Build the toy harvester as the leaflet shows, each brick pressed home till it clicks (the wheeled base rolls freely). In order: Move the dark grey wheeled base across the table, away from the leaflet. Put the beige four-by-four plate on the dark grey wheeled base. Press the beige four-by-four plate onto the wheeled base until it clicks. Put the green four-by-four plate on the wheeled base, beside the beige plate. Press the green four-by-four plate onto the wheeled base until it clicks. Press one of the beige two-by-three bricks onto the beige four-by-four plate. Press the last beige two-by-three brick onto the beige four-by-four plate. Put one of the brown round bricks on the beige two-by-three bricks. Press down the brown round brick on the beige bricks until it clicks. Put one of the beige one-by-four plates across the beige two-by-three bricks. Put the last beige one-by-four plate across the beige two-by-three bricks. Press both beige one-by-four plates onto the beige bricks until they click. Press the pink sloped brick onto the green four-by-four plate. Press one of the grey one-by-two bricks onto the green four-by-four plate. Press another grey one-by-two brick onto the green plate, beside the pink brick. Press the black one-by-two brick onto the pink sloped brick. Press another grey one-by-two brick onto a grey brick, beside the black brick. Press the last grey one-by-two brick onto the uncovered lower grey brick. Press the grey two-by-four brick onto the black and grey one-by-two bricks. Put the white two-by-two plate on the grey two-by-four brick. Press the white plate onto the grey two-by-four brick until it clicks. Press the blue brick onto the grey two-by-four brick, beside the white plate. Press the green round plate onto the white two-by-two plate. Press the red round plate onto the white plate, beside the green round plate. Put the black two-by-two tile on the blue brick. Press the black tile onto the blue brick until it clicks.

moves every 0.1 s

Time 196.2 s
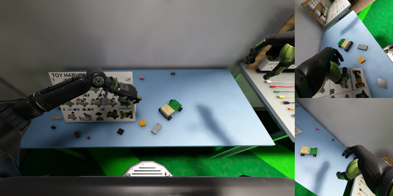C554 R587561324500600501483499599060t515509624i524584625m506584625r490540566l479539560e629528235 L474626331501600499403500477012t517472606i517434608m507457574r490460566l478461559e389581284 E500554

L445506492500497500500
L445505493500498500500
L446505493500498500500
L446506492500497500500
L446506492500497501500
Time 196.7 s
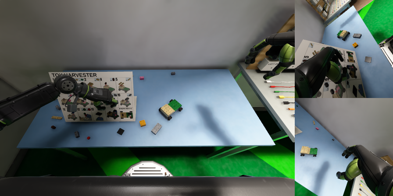C554 R587561324500600501483499599060t515509624i524584625m506584625r490540566l479539560e629528235 L448629327501600499404501473012t517472606i517434608m507457574r490460566l478461559e374574265 E500554

L446505492500497501500
L446505492500497500500
L446506492500497500500
L446505493500497501500
L446505492500497501500
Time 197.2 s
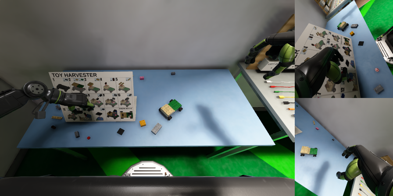C554 R587561324500600501483499599060t515509624i524584625m506584625r490540566l479539560e629528235 L416633323500600500405500467012t517472606i517434608m507457574r490460566l478461559e367565251 E500554

L446505492
L446506492500498500500
L446506492500497500500
L446505492500497501500
L447506492
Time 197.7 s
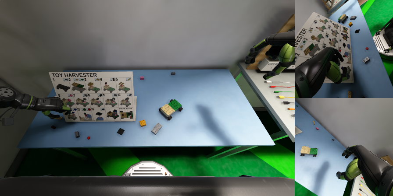C554 R587561324500600501483499599060t515509624i524584625m506584625r490540566l479539560e629528235 L387636319501600500407501463012t517472606i517434608m507457574r490460566l478461559e365560245 E500554

L448509492500498501500
L450516493e502509510
L455523493e505516514
L468530496500499501500
L482535496
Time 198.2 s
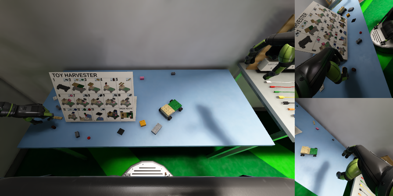C554 R587562324500600501483499599060t515509624i524584625m506584625r490540566l479539560e629528235 L362647316501600500408501461012t517472606i517434608m507457574r490460566l478461559e367567250 E500554

L493530498499499501500
L498521499
L500510499
L501502499
hold
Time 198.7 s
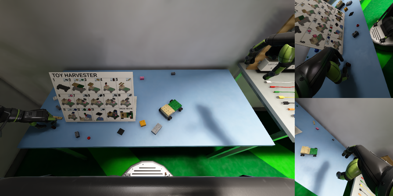C554 R587562324500600501483499599060t515509624i524584625m506584625r490540566l479539560e629528235 L360657316500600499408500460012t517472606i517434608m507457574r490460566l478461559e370574254 E500554

hold
hold
hold
hold
hold
hold
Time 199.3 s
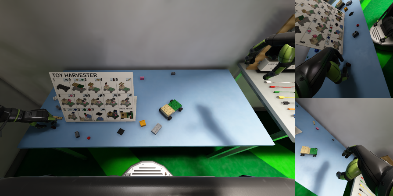C554 R587562324500600501483499599060t515509624i524584625m506584625r490540566l479539560e629528235 L360657316500600499408500460012t517472606i517434608m507457574r490460566l478461559e370574254 E500554

L502499500
hold
hold
hold
L502501499
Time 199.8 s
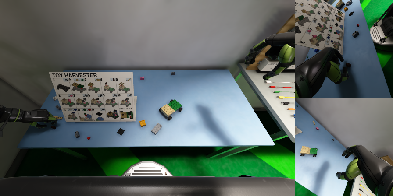C554 R587562324500600501483499599060t515509624i524584625m506584625r490540566l479539560e629528235 L361657316500600499408500460012t517472606i517434608m507457574r490460566l478461559e370574254 E500554

L504504500501500500500
L504506500
L503507499
L502507499
L501506500
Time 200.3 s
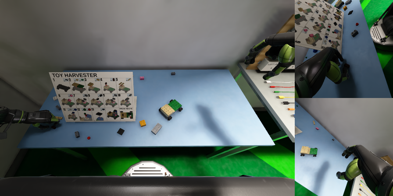C554 R587562324500600501483499599060t515509624i524584625m506584625r490540566l479539560e629528235 L362660316500600500408500460012t517472606i517434608m507457574r490460566l478461559e371576254 E500554

L500504500
L500503500
hold
hold
L501499499
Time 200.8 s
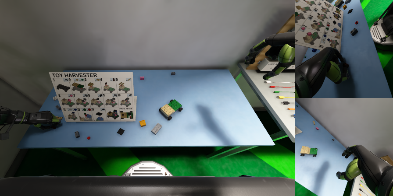C554 R587562324500600501483499599060t515509624i524584625m506584625r490540566l479539560e629528235 L362663316500600500409500460012t517472606i517434608m507457574r490460566l478461559e372577255 E500554

hold
hold
hold
Lt500495500i500505500
hold
hold
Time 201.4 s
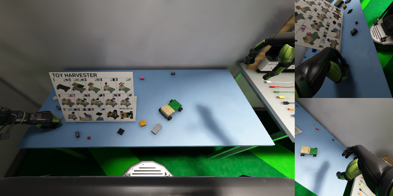C554 R587562324500600501483499599060t515509624i524584625m506584625r490540566l479539560e629528235 L362663316500600500409500460007t517469606i518437608m507457574r490460566l478461559e372577255 E500554

Li500505500
Li500505500
Lt500503500i500505500
Lt500501499i500501499
Lt501498498i501502498m500500499r500500499l501500499
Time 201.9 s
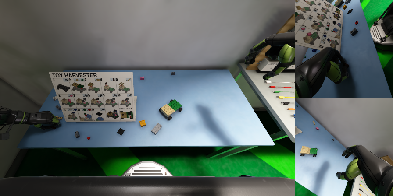C554 R587562324500600501483499599060t515509624i524584625m506584625r490540566l479539560e629528235 L362663316500600500409500460004t517469606i518442608m507457574r490460566l478461559e372577255 E500554

Lt501495499i501504498m500500497r500500497l501500497
Lt501495499
Lt500495498i501505498m500500497r500500497
Lt500494497i501506497m500500497r500500497l500500498
Lm500500497l501499498
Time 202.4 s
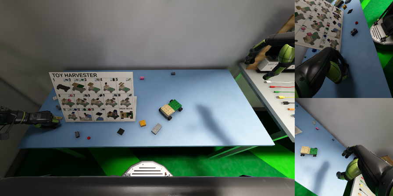C554 R587562324500600501483499599060t515509624i524584625m506584625r490540566l479539560e629528235 L362662316500600500409500460003t518467607i519442608m507457570r490460562l479461556e371577255 E500554

Lm500500497r500500497l501499498
L501494500m500500497r500500497l500499498
L502484499
L512475497m500500497r500499498l500500498
L528473493500501500500
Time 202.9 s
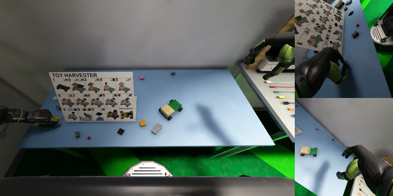C554 R587562324500600501483499599060t515509624i524584625m506584625r490540566l479539560e629528235 L363658316500600500409500460003t518467607i519442608m507457566r490460558l479460553e369572251 E500554

L543477489m500499498r500499498l500499498
L551484487500502499500
L554491486
L555495487500502499500m500499499r499498499l500499500
L554496487500502499500
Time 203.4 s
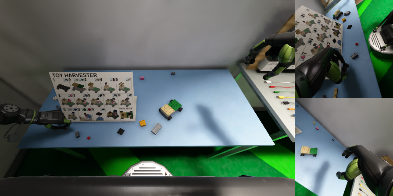C554 R587562324500600501483499599060t515509624i524584625m506584625r490540566l479539560e629528235 L390650309499600500407499463004t518467607i519442608m507456563r490459556l478459551e365560242 E500554

L554495488501502499500
L554495487501503499500
L554495487500503499500
L554496487500503499500
L554495488500503500500
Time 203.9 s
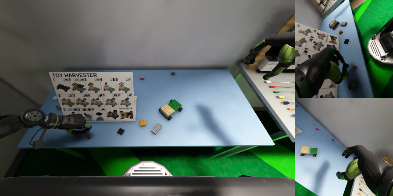C554 R587562324500600501483499599060t515509624i524584625m506584625r490540566l479539560e629528235 L416648304500600500406500467004t518467607i519442608m507455563r490457556l478458551e365560242 E500554

L554495491500503500500e504516513
L555495495500503499500
L555495500500503499500
L555496503
L554496509500502500500
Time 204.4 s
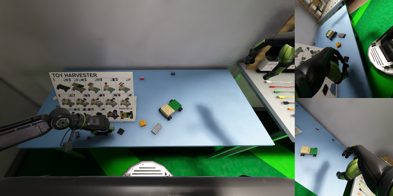C554 R587562324500600501483499599060t515509624i524584625m506584625r490540566l479539560e629528235 L448646301500600500404500472004t518467607i519442608m507455563r490457556l478458551e369573252 E500554

L552496515500503500500
L550496519500503500500
L549496522500503500500e533528540
L549496523500503500500
L549496523501503500500
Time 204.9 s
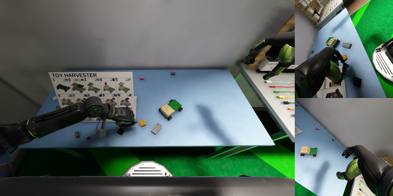C554 R587562324500600501483499599060t515509624i524584625m506584625r490540566l479539560e629528235 L476644312500600500403500477004t518467607i519442608m507455563r490457556l478458551e386591273 E500554

L548496522
L548496523500502499500
L548496523500502499500
L548496523501502500500
L548496523501502500500
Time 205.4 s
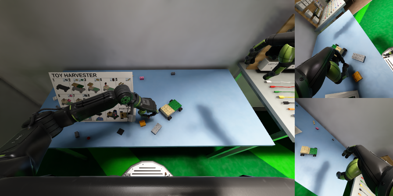C554 R587562324500600501483499599060t515509624i524584625m506584625r490540566l479539560e629528235 L502642325500600500402500481004t518467607i519442608m507455563r490457556l478458551e410598290 E500554

L548496523501502500500
L546497522
L541499520501501499500
L531503515501501499500
L519506510
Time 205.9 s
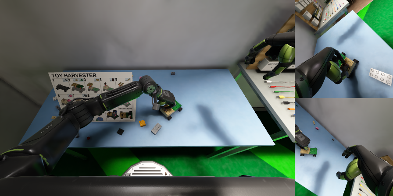C554 R587562324500600501483499599060t515509624i524584625m506584625r490540566l479539560e628528235 L525642336500600499401499484004t518467607i519442608m507455563r490457556l478458551e434596299 E500554

L509506505
L502503501
hold
hold
hold
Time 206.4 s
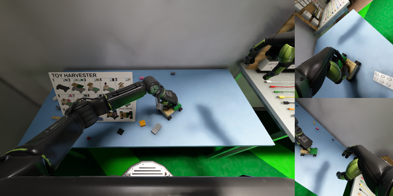C554 R587562324500600501483499599060t515509624i524584625m506584625r490540566l479539560e628527235 L528644337500600500401500484004t518467607i519442608m507455563r490457556l478458551e438597299 E500554

hold
hold
hold
hold
hold
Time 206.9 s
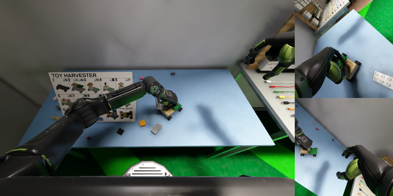C554 R587562324500600501483499599060t515509624i524584625m506584625r490540566l479539560e628528235 L528644337500600500401500484004t518467607i519442608m507455563r490457556l478458551e438597299 E500554

L498499499
hold
L498499499
hold
hold
hold
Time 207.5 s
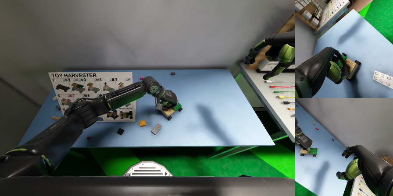C554 R587562324500600501483499599060t515509624i524584625m506584625r490540566l479539560e628528235 L527645337500600500401500484004t518467607i519442608m507455563r490457556l478458551e437597299 E500554

L501500499499500501500
L503501500498500501500
hold
hold
hold
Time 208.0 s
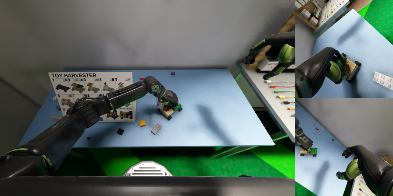C554 R587562324500600501483499599060t515509624i524584625m506584625r490540566l479539560e628528235 L528645337499600498401499484004t518467607i519442608m507455563r490457556l478458551e439596299 E500554

hold
hold
hold
hold
hold
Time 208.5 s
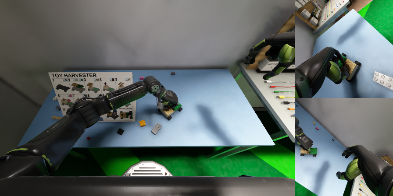C554 R587562324500600501483499599060t515509624i524584625m506584625r490540566l479539560e628527235 L528645337499600498401499484004t518467607i519442608m507455563r490457556l478458551e439596299 E500554

L499500499499500500500
hold
L499501499
L499501499
L499501499
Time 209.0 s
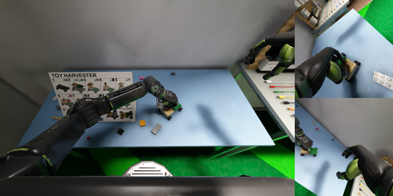C554 R587562324500600501483499599060t515509624i524584625m506584625r490540566l479539560e628528235 L528646337499600497401498484004t518467607i519442608m507455563r490457556l478458551e439597299 E500554

L499500499i501505498
L499500499
L499501499
hold
hold
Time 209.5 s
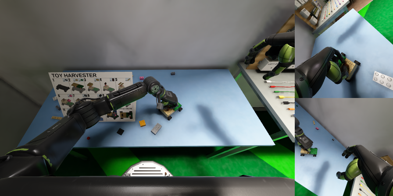C554 R587562324500600501483499599060t515509624i524584625m506584625r490540566l479539560e628528235 L528647337499600497401499484004t518467606i519441609m507455563r490457556l478458551e439597299 E500554

L499500499
hold
hold
hold
hold
hold
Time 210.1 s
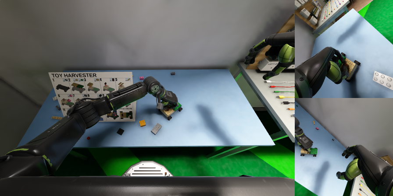C554 R587562324500600501483499599060t515509624i524584625m506584625r490540566l479539560e628527235 L528647337499600497401499484004t518467606i519441609m507455563r490457556l478458551e439597299 E500554

L499498499
L499497499
L499496499
L499495499
Li501506496
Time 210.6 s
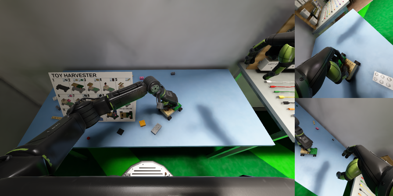C554 R587562324500600501483499599060t515509624i524584625m506584625r490540566l479539560e628527235 L528646337499600497401499484004t518467606i519441609m507455563r490457556l478458551e439597299 E500554

L499497499
hold
hold
hold
hold
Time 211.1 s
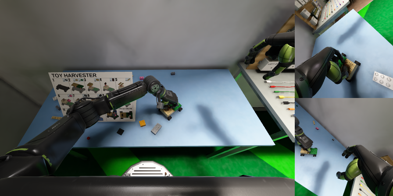C554 R587562324500600501483499599060t515509624i524584625m506584625r490540566l479539560e628527235 L528645337499600497401499484004t518467606i519441608m507455563r490457556l478458551e439596299 E500554

L499499499500500498500
L498500500500500495500
L498501500499499494500
hold
L499500499500500499500
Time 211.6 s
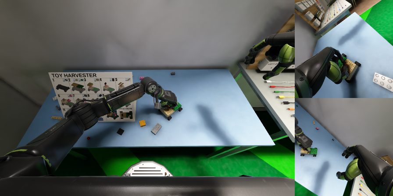C554 R587562324500600501483499599060t515509624i524584625m506584625r490540566l479539560e628528235 L528646337505600496401504483004t518467606i519441608m507455563r490457556l478458551e437598298 E500554

L500501499
hold
L499501499
hold
L499500499
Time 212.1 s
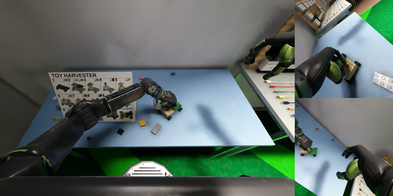C554 R587562324500600501483499599060t515509624i524584625m506584625r490540566l479539560e628528235 L528647337505600496401505484004t518467606i519441608m507455563r490457556l478458551e437599298 E500554

L499500499
hold
L499500499
hold
hold
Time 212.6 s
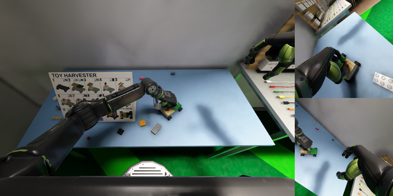C554 R587562324500600501483499599060t515509624i524584625m506584625r490540566l479539560e628528235 L528647337505600496401505484004t518467606i519441608m507455563r490457556l478458551e437599298 E500554

hold
hold
L499498499
L499497499
L500496499
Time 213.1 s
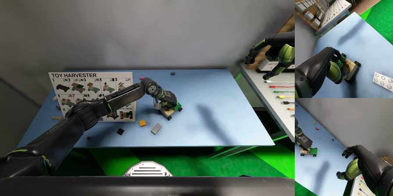C554 R587562324500600501483499599060t515509624i524584625m506584625r490540566l479539560e628528235 L528647337505600496401504484004t518467606i519441608m507455563r490457556l478458551e437599298 E500554

L500495499
hold
L499497499
hold
hold
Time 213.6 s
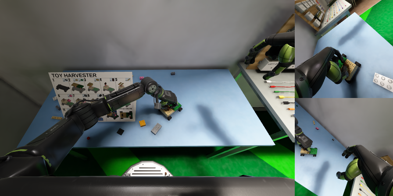C554 R587562324500600501483499599060t515509624i524584625m506584625r490540566l479539560e628528235 L528646337505600496401505484004t518467606i519441608m507455563r490457556l478458551e437598298 E500554

hold
hold
L499499500500500501500
L499499500499501502500
L499499500499501503500
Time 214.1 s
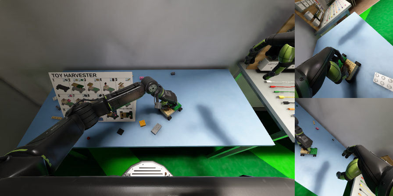C554 R587562324500600501483499599060t515509624i524584625m506584625r490540566l479539560e628528235 L528646337504600496401503484004t518467606i519441608m507455563r490457556l478458551e438598298 E500554

L499500499
L499501499
hold
L499501499
L499501499
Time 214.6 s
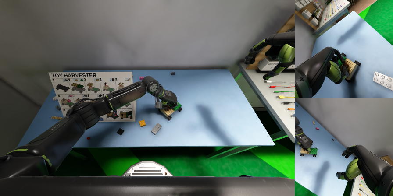C554 R587562324500600501483499599060t515509624i524584625m506584625r490540566l479539560e628528235 L528646337502600495401501484004t518467606i519441608m507455563r490457556l478458551e439597299 E500554

L499501499
L499500499
L499500499
hold
hold
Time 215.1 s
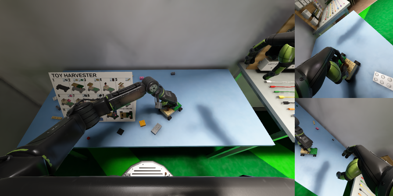C554 R587562324500600501483499599060t515509624i524584625m506584625r490540566l479539560e628528235 L528647338502600495401501484004t518467606i519441608m507455563r490457556l478458551e439598299 E500554

L499500499
hold
hold
hold
hold
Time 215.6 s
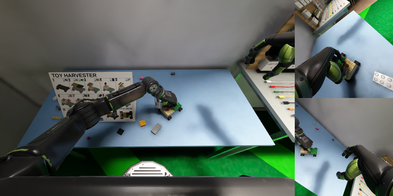C554 R587562324500600501483499599060t515509624i524584625m506584625r490540566l479539560e628528235 L528647338502600495401501484004t518467606i519441608m507455563r490457556l478458551e439598299 E500554

L499498499
L499497499
L499496499
L499495499
hold
